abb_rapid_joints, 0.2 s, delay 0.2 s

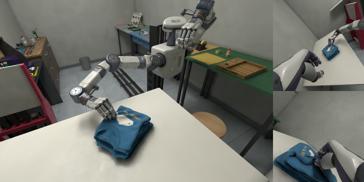R joints 43 110 -75 49 25 84 79, 326 -743 890, 66 28 -70, 65 26 71, 2, tips 15 35 126, 22 52 126, 4 51 127, -13 48 121, -28 49 109. L joints 148 -14 -101 53 -19 55 165, 370 -306 1143, 5 -25 -97, -13 96 -25, 22, tips 15 -28 124, 21 -66 125, 4 -65 125, -13 -67 121, -28 -68 109. Torso joints 429. Base. Camera 777 -917 1362, -66 48 -58, 61 79 -5
T_ROB_R: MoveAbsJ [42.8,110.4,-75.2,48.9,25.4,83.8,79.4], vmax, fine, tool0;
T_ROB_R: g_MoveTo 1.9;
T_ROB_R: Set_thumb [15.0,34.7,125.8];
T_ROB_R: Set_index [21.9,51.9,126.1];
T_ROB_R: Set_middle [3.8,51.3,126.8];
T_ROB_R: Set_ring [-12.9,48.1,121.4];
T_ROB_R: Set_little [-27.8,48.6,109.4];
T_ROB_L: MoveAbsJ [147.9,-13.7,-100.5,52.6,-18.7,55.0,164.7], vmax, fine, tool0;
T_ROB_L: g_MoveTo 22.4;
T_ROB_L: Set_thumb [15.1,-28.1,124.3];
T_ROB_L: Set_index [21.2,-65.5,125.2];
T_ROB_L: Set_middle [4.4,-65.5,125.0];
T_ROB_L: Set_ring [-12.7,-66.5,121.3];
T_ROB_L: Set_little [-27.6,-68.0,109.4];
Set_torso [429.3];
Set_base [0.0,0.0,0.0];

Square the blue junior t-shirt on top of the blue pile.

T_ROB_R: MoveAbsJ [43.2,110.8,-76.0,49.1,25.8,83.6,78.8], vmax, fine, tool0;
T_ROB_R: g_MoveTo 0.0;
T_ROB_R: Set_thumb [15.9,53.5,119.8];
T_ROB_R: Set_index [20.6,43.0,123.1];
T_ROB_R: Set_middle [4.3,45.6,123.8];
T_ROB_R: Set_ring [-12.7,47.4,121.1];
T_ROB_R: Set_little [-27.7,48.6,109.4];
T_ROB_L: g_MoveTo 22.9;
T_ROB_L: Set_thumb [15.2,-27.5,124.5];
T_ROB_L: Set_index [21.2,-66.1,125.6];
T_ROB_L: Set_ring [-12.6,-66.6,121.3];
T_ROB_L: Set_little [-27.5,-67.5,109.4];
